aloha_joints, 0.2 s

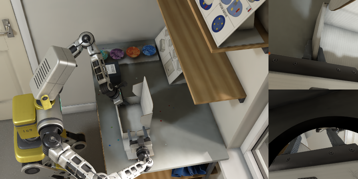R joints 79 53 -102 78 6 66 -113, 483 -142 874, -1 100 -3, -100 -1 -1, 74. L joints 115 25 -125 116 -119 60 -78, 482 86 824, 58 -1 -81, 0 -100 1, 9. Torso joints 273. Base. Camera 196 -1030 2433, 17 59 -79, 97 -23 4
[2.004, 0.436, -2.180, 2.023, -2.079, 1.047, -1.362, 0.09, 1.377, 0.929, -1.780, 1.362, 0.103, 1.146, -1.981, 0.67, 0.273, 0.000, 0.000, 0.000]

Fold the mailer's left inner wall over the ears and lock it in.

[1.954, 0.422, -2.211, 1.986, -2.140, 1.032, -1.331, 0.06, 1.371, 0.915, -1.799, 1.336, 0.075, 1.152, -1.980, 0.70, 0.271, 0.000, 0.000, 0.000]
